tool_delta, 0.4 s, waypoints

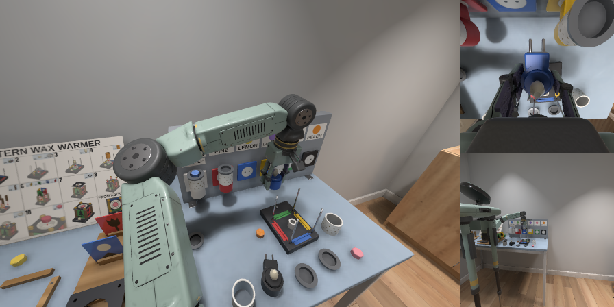R 149 345 408, -4 99 13, 96 0 30, 50. Base. Camera 499, 0 51 86, 100 0 0

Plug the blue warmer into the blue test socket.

R526456545500500500491 B500500500
